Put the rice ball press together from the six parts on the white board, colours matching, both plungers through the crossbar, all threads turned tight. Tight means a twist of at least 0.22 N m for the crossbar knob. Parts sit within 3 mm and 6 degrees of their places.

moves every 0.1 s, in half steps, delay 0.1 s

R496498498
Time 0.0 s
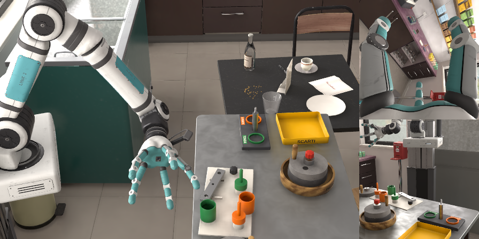C533 R476720516508522403401491489158t500410647i585472647m553573647r447573647l415472647e408626572

B501503499
B505510498
B510519496
B515529494
B519538491
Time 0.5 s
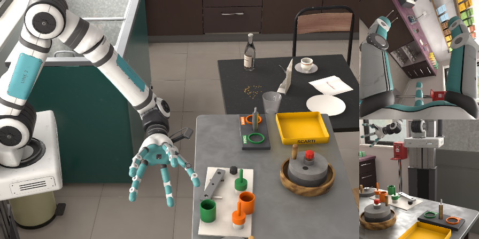C533 R476720520508523403401491490158t500410647i585472647m553573647r447573647l415472647e408626576

B522546490
B526551488
B528556487
R500500500 B530559486
B531561486
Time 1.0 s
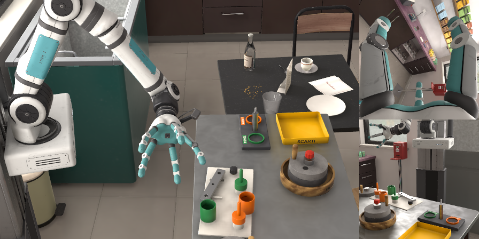C533 R481720544504522403401491494158t500410647i585472647m553573647r447573647l415472647e415626601

B531561487
B530559487
B528555487
B525551488
B522545490
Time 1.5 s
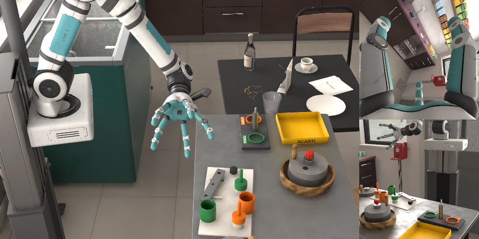C533 R489720573499522403400491499158t500410647i585472647m553573647r447573647l415472647e426626632

B519538492
B515529493
B510520495
B505510497
hold
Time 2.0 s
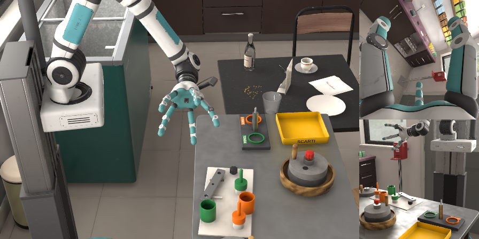C533 R493720587496522403400491502158t500410647i585472647m553573647r447573647l415472647e432626650

hold
hold
hold
hold
hold
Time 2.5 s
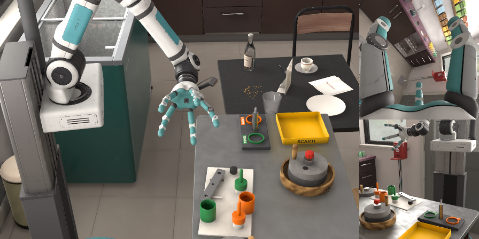C533 R493720587496522403400491502158t500410647i585472647m553573647r447573647l415472647e433626651

hold
hold
R498514499505500498500t500502500i498501500m499498500r501498500l502501500
R500532500513500498500t500505500i495502500m497496500r503496500l505502500
R500542500522502494500t500509500i492503500m495493500r505493500l508503500
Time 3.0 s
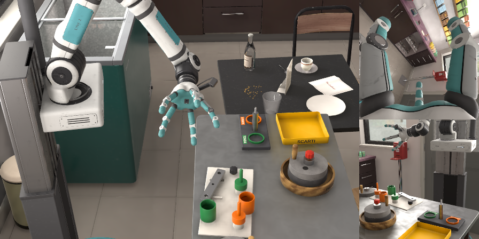C533 R493722587496525403400492502158t500411647i584473647m552571647r448571647l416473647e433626651

R499544502527502487500t500510500i491503500m494492500r506492500l509503500
R499538502531504480500t500509500i490503500m494492500r506492500l510503500
R498532499532506479500t500507500i490503500m494492500r506492500l510503500
R498530499532506479500t500506500i490503500m494491500r506491500l510503500
R498528499532506479500t500506500i490503500m494491500r506491500l510503500
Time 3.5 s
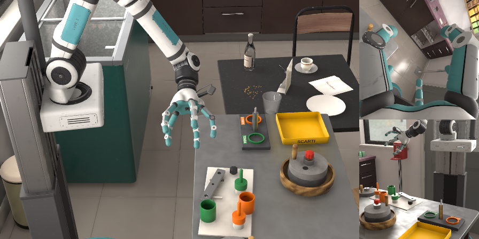C533 R494734588498549413400505505132t500425647i569477647m543559647r457559647l431477647e431625649

R500528500531508476500t500506500i490503500m494491500r506491500l510503500
R500528500531508476500t500507500i490503500m493491500r507491500l510503500
R498528499530510478500t500508500i489503500m493491500r507491500l511503500
R498528499528510477500t500508500i489504500m493491500r507491500l511504500
R498528499529510475500t500508500i489504500m493491500r507491500l511504500
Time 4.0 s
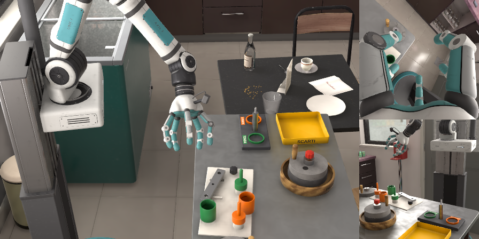C533 R494742588504571430404523517102t500436647i554482647m533546647r467546647l446482647e425623647

R498530499529512475500t500508500i490503500m497495500r503495500l510503500
R498530499528514477500t500509500i495502500m497496500r503496500l505502500
R498530499527514476500t500509500i497501500m498497500r502497500l503501500
R498530499527514476500t500503499m499499499r501499499
R497530501527514476500t500508498i487504496m491488496r509488496l513504496
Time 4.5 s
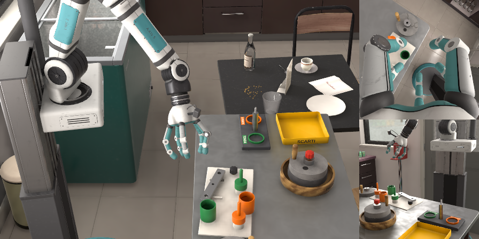C533 R495751589515584449414537535081t500449647i544486647m528538647r472538647l456486647e422622644

R497530501527514476500t500502500i499500500m499499500r501499500l501500500
R498532499525516475500t500504500
R500532500524518477500
R499532502526518478500t500502500
R497532501524518477500i501500500l499500500
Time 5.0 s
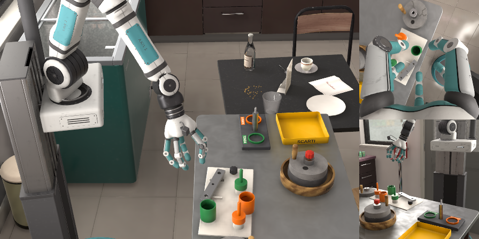C533 R495760590528590466430543557075t500454646i542486647m526536647r474536647l458486647e422623639

R497534501522518476500
R497536501522518476500
R499534502522520476500
R499534502522522476500
R499534502522522476500
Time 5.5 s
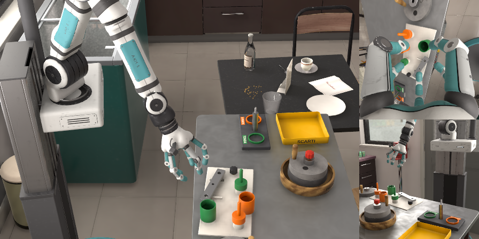C533 R496769591543588479452542577075t500455646i543486647m527537647r473537647l457486647e426626632

R497536501522522476500
R497538501520522476500
R498538504520522476500
R500540504520522476500
R498542504518524475500
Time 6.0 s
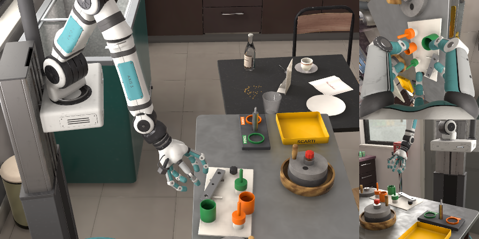C533 R496779591558580485477533592075t500455646i543486647m527537647r473537647l457486647e433632623

R498544504515526476500
R500552504514524478500
R500560504515522481500
R500554504510516485500
R500540504507508492500
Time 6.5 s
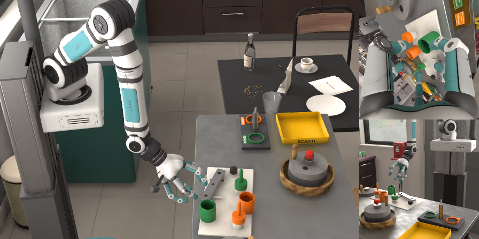C533 R497793592569571482503521598075t500455646i543486647m527537647r473537647l457486647e445646611

R500522504
hold
hold
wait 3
R497496501
hold
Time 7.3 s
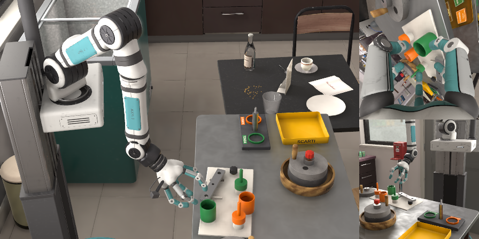C533 R497797593570569482506519598075t500455646i543486647m527537647r473537647l457486647e449652608

hold
hold
R507514499
R518530496
R525546495500502500500
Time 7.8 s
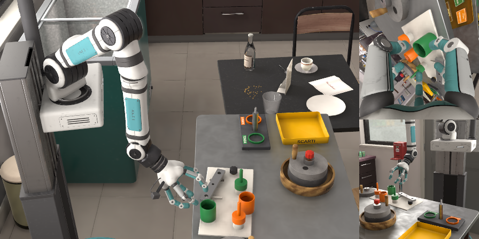C533 R498799592570569482506519598075t500455646i543486647m527537647r473537647l457486647e449653607

R528552495
R523546494
R517534493
R508518498
hold
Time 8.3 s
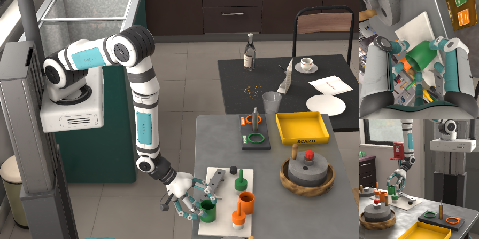C533 R505811591570569482506519598075t500455646i543486647m527537647r473537647l457486647e457665605

hold
hold
Rt500513501r507491500
hold
Rt500510500r506491500
hold
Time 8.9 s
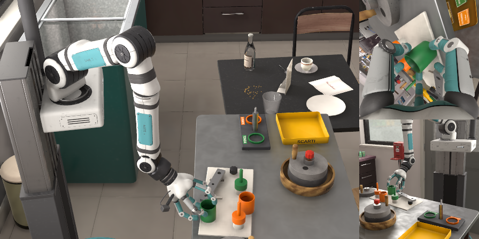C533 R505811591570569482507519598064t500464647i543486647m527537647r478531647l457486647e457666605

Rt500503499r504494499
Rt500504498r505492498
Rt500506498r506490497
Rt500507497r507489496
Rt500508497r507488495
Rt500510497
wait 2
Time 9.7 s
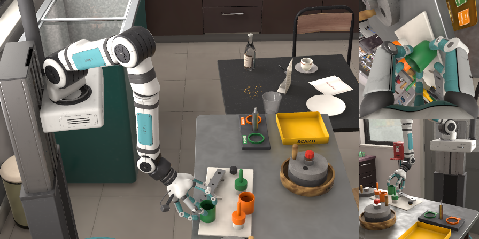C533 R505811591570569482507519598059t500466647i543486647m527537647r481528647l457486647e457666605

R499480502
R502460505
R512438525500496500500
R523428546500494500500
R535438569498490499500
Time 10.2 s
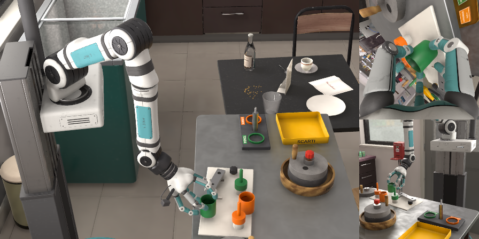C533 R506804593570570483506519598059t500467647i543486647m527537647r482528647l457486647e455659609

R544458587500486500500
R550476597500482500500
R552488598500480500500
R552496598501480498500
R551500596501480498500
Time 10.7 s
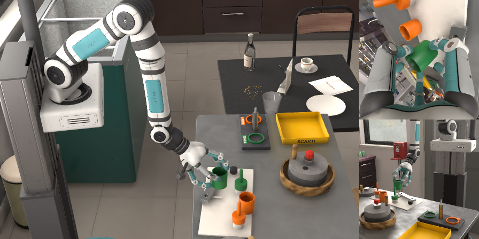C533 R518794616571570491493520598059t500467647i543486647m527537647r482528647l457486647e458650627

R550504597500480500500
R550504597500480500500
R550502597501480498500
R550502597501478498500
R552502596500478500500
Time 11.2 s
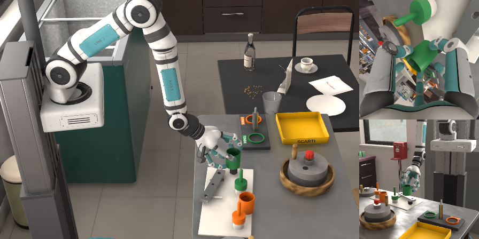C533 R532795642572569504475520595059t500467647i543486647m527537647r482528647l457486647e464652643

R552502596500480500500
R551502596502480501500
R551504596503480499500
R551506596501480498500
R549508595500482500500
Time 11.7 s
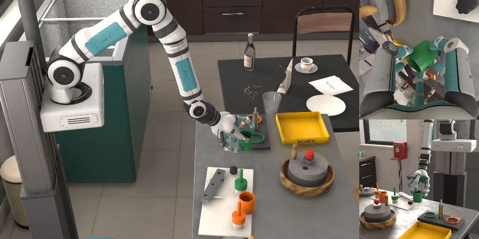C533 R546796669570569518458519589059t500467647i543486647m527537647r482528647l457486647e468657656

R546512591500486500500
R542518582500490500500
R529524556501494498500
R514522528
R503512506
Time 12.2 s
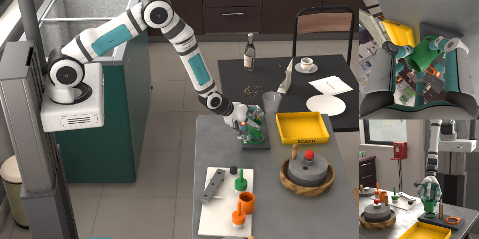C533 R558801692567570525448520583059t500467647i543486647m527537647r482528647l457486647e472666667

R498502499
hold
hold
R499498497
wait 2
R498498495
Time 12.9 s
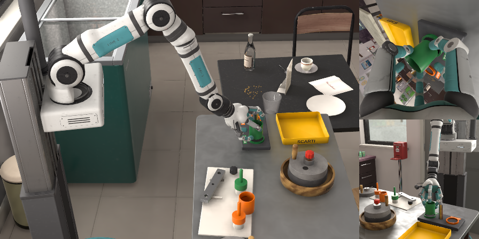C533 R559803693567569526448520583059t500467647i543486647m527537647r482528647l457486647e473668668

hold
hold
hold
R501500498
R502504501
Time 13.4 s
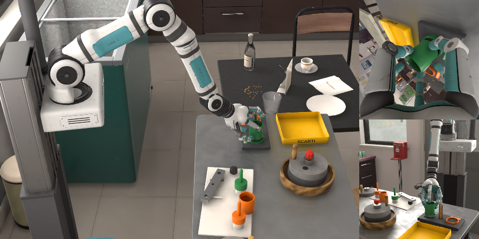C533 R559803693567569526448520583059t500467647i543486647m527537647r482528647l457486647e473668668

R502506501
R500508500
R498508499
R496508498
R499506497
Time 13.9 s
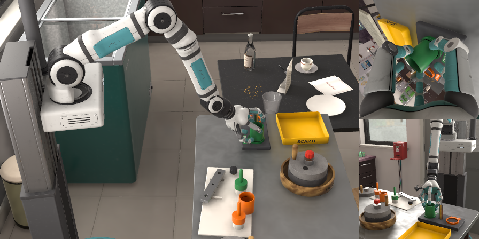C533 R559806693567569526448520583059t500467647i543486647m527537647r482528647l457486647e474670668

R499508497
R499508497
hold
hold
hold
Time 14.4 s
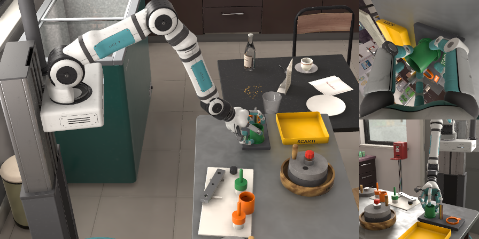C533 R559808693568569526448520583059t500467647i543486647m527537647r481528647l457486647e475672669

Rt500488500r493509500
Rt500482499r494508499
Rt500482499r495508499
Rt500491500r495507500
Rt500502500r497503500
Rt500506500r498501500
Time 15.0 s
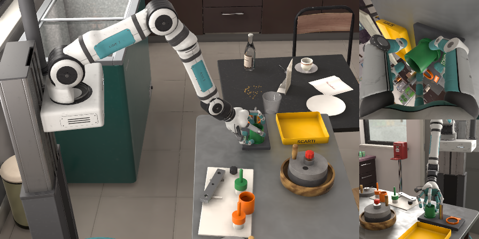C533 R559808693567569526448520583078t500449646i543486647m527537647r475536646l457486647e475672669

Rr500499500
Rt500503500r500499500
hold
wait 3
R496498498
hold
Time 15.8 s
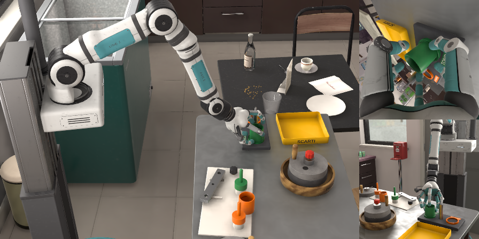C533 R559808693567569526448520583075t500455646i543486647m527537647r474537646l457486647e475672669

hold
hold
R489484494t500503500i496501500m498497500r502497500l504501500
R480468487t500507500i493502500m496494500r504494500l507502500
R469458465t500509500m494491500r505492500
R460458440501504498500t500505500i495502500m497496500r502496500l505502500
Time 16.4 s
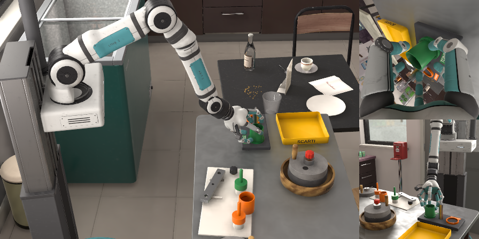C533 R557805692567569526448520583069t500458646i540487647m525534647r475534646l460487647e473668668

R455464419502512496500t500505500i495502500m497496500r503496500l505502500
R454472412503520495500t500503499i495502498m497496498r503497499l505502498
R455480407503522495500t500511497i484505494m490486494r510487495l516505494
R456486406504524493500t500501500i499500500m499499500r501499500l501500500
R457490402504524493500t500504499i494502498m496495498r504495498l506502498
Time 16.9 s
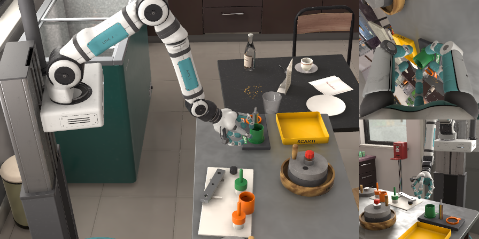C533 R546796672572567518459520589048t500468645i530490645m518525645r481526645l470490645e469658658

R459490403504524493500t500495502i506498503m504506503r496505503l494498503
R459490403504526493500
R459492403502526492500r497504502
R458492405502524492500
R460492406503524495500
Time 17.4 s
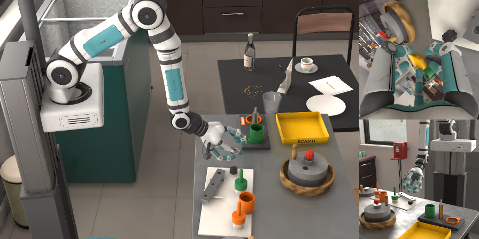C533 R536794646579561503482518597051t500466647i531490646m519526646r481527647l469490646e467656645

R461492408503522495500
R465492417501516494500
R474494438500510496500
R482496461
R490496481500502500500
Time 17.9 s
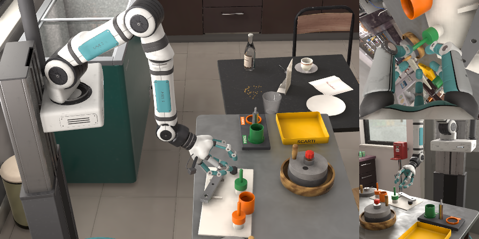C533 R527792623582557492498517599052t500466647i532490647m520527647r480527647l468490647e464655632

hold
hold
hold
hold
hold
hold
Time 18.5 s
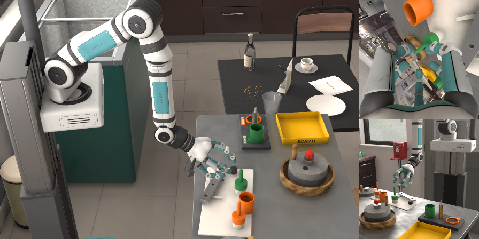C533 R526792621582557491499517599052t500466647i532490647m520527647r480527647l468490647e464655630

hold
R509508500
R523518499
R536528497
R540530494
R534526496
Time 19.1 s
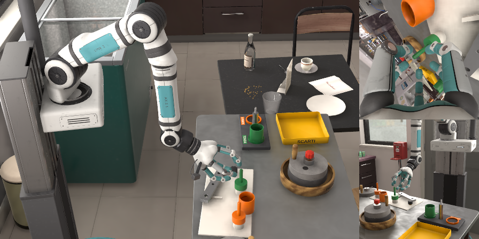C533 R532797620582557491499517599052t500466647i532490647m520527647r480527647l468490647e466659630

R524518497
R512508499
R501502498
hold
hold
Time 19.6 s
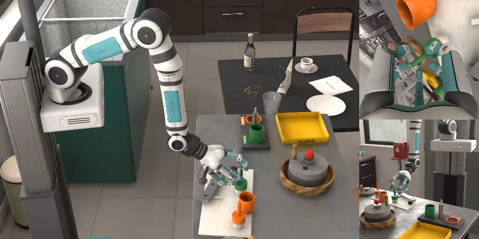C533 R537800620582557491499517599052t500466647i532490647m520527647r480527647l468490647e469664630

Rt500510500r505493501
Rt500511503
Rt500511503
Rt500514499r505493501
Rt500512497r505493500
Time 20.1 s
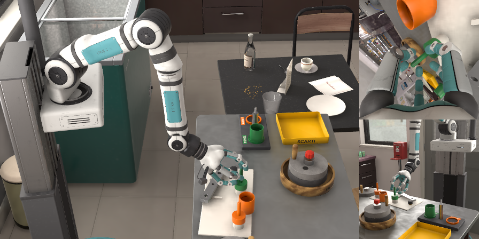C533 R537800620581557491499517599039t500477650i532490647m520527647r485521648l468490647e469664630

Rr505493500
Rr506491498
hold
Rt500501500
hold
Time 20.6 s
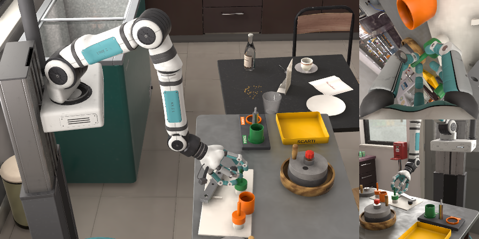C533 R537800620582557491499517599025t500487647i532490647m520527647r492511647l468490647e469664630

Rt500502500r503497498
Rt500503500r504496497
Rr504495496
Rt500504498r504494496
Rr504493496
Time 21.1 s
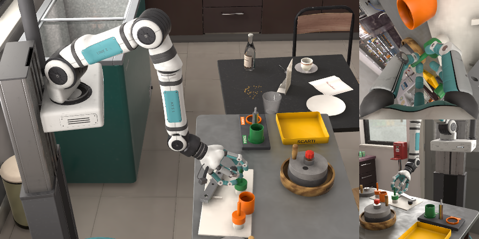C533 R537800620582557491499517599023t500488648i532490647m520527647r493511646l468490647e469664630

Rt500504496r503493497
R498496499
R498480499
R499462502
R501450507
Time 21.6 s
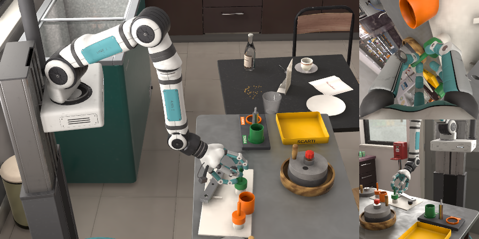C533 R537798620582557491499517599023t500487646i532490647m520527647r494510647l468490647e469663631

R504446518
R514448546500496500500
R523456576500494500500
R529466598500490500500
R532472606500488500500
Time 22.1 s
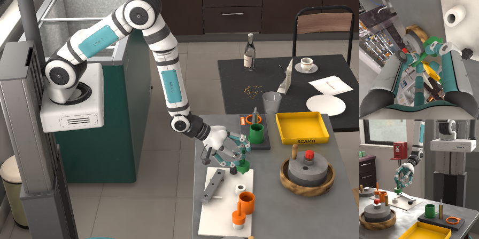C533 R540786632582557493496517598023t500487646i532490647m520527647r494510647l468490647e463652639

R532478606500486500500
R532482606500486500500
R531484603500486500500
R533484604501486498500
R532486606501486498500
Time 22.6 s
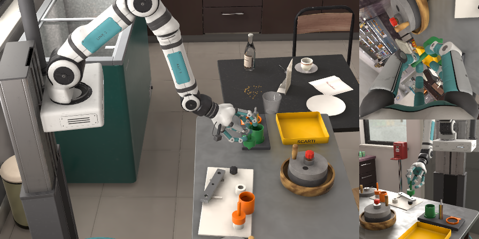C533 R549781661582558503484517597023t500487646i532490647m520527647r494510647l468490647e463649655

R532488606500486500500
R533492604500486500500
R531498599502488501500
R523508579502492501500
R513520555
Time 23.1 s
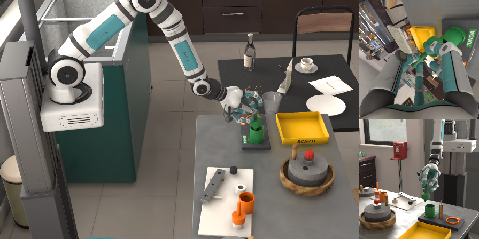C533 R558780689581558512473517595023t500487646i532490647m520527647r494510647l468490647e463652669

R506528526501498498500
R501530507
R497520496
hold
hold
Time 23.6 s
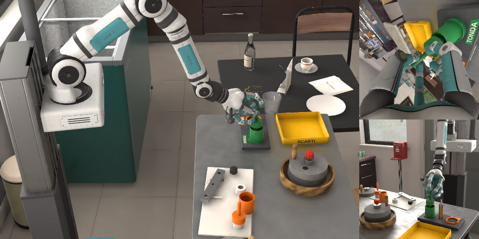C533 R560786695581557514472517595023t500487646i532490647m520527647r494510647l468490647e466658674

hold
hold
hold
R500496496
hold
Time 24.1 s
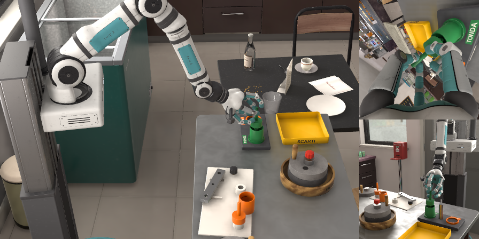C533 R560786694581557514472517595023t500487646i532490647m520527647r494510647l468490647e466658674

hold
hold
R498500499
R500504500
R503508499
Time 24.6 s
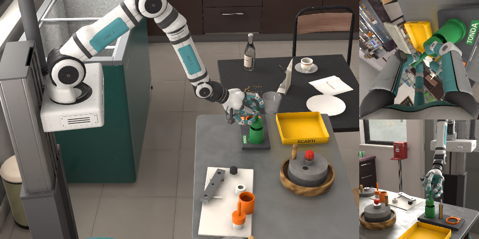C533 R560786694581557514472517595023t500487646i532490647m520527647r494510647l468490647e466658673

R501508498
R499508497
R498508499
R496508498
R497508496503500499500
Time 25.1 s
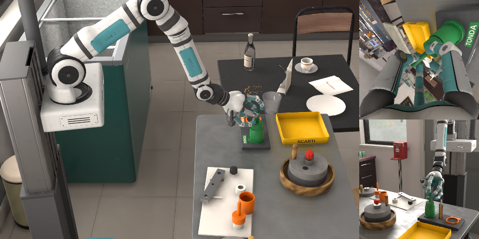C533 R560789695581557514472517595023t500487646i532490647m520527647r494510647l468490647e468661674

R497510494505500498500
R497510494506500497500
R497508494506500497500
R496508495505500498500
R497508496
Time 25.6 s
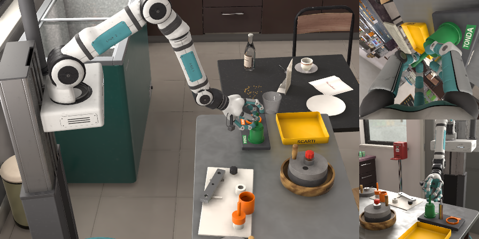C533 R560792694582555516472513595023t500487646i532490647m520527647r494510647l468490647e470664673

hold
hold
hold
Rt500491500r495507500
Rt500489498
Rt500489498
